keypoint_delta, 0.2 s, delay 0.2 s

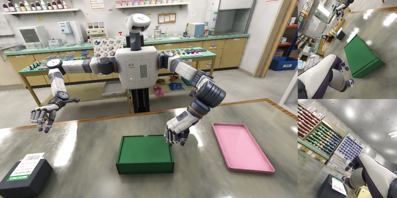R -485 408 436, 9 55 -83, 2 -83 -56, 9, tips 15 30 124, 16 64 126, 6 43 74, -10 40 67, -21 39 60. L 84 428 351, -1 97 -23, 100 3 7, 18, tips 15 -24 124, 15 -70 125, 6 -43 74, -10 -40 66, -21 -39 59. Base. Camera 569, -3 53 85, 100 5 0

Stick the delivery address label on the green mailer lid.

R468511505497482485498479490t500500500i500499500m500500500r500500500l500500500 L496499502507498492498500497t500502501i500499501m500500500r499500500l499500500 B500500500
